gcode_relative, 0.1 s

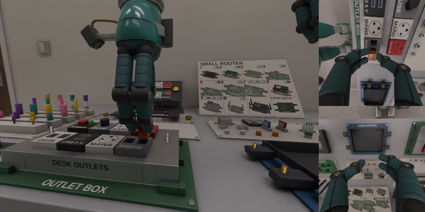R 414 -231 216, 0 0 -100, 0 100 0, 30, tips 0 -24 146, 12 23 147, -12 23 147. L 370 55 83, -1 0 -100, 100 -4 -1, 15, tips 0 17 145, 12 -14 146, -12 -15 146. Base. Camera 184 10 133, 98 11 -16, 11 -99 0

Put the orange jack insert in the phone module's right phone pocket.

T1 G91 G1 X0.0 Y0.0 Z0.0 A0.0 B0.0 C0.0 S30.8
T2 G91 G1 X1.7 Y1.3 Z-3.1 A0.5 B0.1 C-0.5 S0.1
